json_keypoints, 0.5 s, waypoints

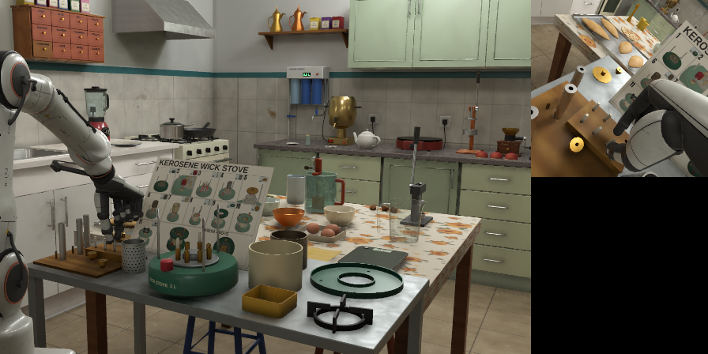R 641 -26 78, 0 0 -100, 98 -22 0, 5, tips 22 48 177, 22 85 178, 9 62 105, -14 57 94, -30 56 84. Base. Camera -844 -562 483, 99 8 -15, 8 -100 1
{"arm": {"points": [640.7, -26.0, 197.8, 628.4, -23.2, 77.8, 652.7, -28.5, 77.8], "thumb": [21.7, 47.7, 177.0], "index": [22.1, 85.2, 178.5], "middle": [9.2, 62.3, 104.9], "ring": [-14.3, 57.2, 93.6], "little": [-30.1, 55.8, 84.2]}, "base": [0.0, 0.0, 0.000]}

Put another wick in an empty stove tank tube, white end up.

{"arm": {"points": [638.6, -27.4, 185.5, 627.2, -24.4, 65.4, 651.7, -30.1, 65.6], "thumb": [21.6, 47.6, 177.0], "index": [21.9, 85.2, 178.5], "middle": [9.1, 61.7, 104.4], "ring": [-14.4, 57.2, 93.8], "little": [-29.9, 55.7, 83.9]}}
